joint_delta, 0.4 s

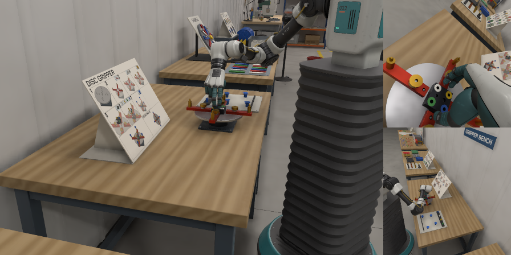R joints -5 45 119 60 -71 -20, 396 -309 918, -2 0 -100, 76 65 -1, 58, tips 16 10 124, 24 83 126, 6 83 126, -10 43 56, -22 41 51. Torso joints 412. Base. Camera 1252 715 1327, -54 -76 -36, -82 57 1

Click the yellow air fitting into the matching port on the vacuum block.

R503527519517499525507t500496500i500505500m500504500r500498506l502497508 B500500500
